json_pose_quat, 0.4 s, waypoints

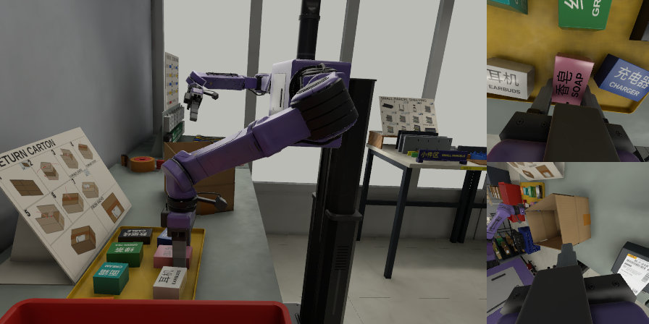R 421 -285 270, 0 71 -71, 26 -68 -68, 0. L 402 371 23, 0 0 -100, -9 -100 0, 53. Base. Camera 336 1055 438, -10 -96 -25, -100 8 5
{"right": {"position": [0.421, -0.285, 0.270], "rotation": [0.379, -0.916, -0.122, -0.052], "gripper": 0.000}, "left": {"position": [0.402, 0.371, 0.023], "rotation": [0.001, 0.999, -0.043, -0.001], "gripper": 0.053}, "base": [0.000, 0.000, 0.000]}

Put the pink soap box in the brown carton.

{"left": {"position": [0.402, 0.317, 0.129], "rotation": [0.001, 1.000, -0.004, -0.003], "gripper": 0.044}}
